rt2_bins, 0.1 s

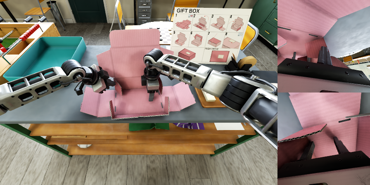R 499 -56 855, 0 0 -100, -100 -9 0, 64. L 521 129 902, 44 -44 -78, 87 40 27, 0. Base. Head 0 52. Camera 113 0 1347, 62 0 -78, 0 -100 0

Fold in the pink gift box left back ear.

0 128 128 128 128 128 128 108 134 118 121 128 128 128 255 128 128 128 128 128
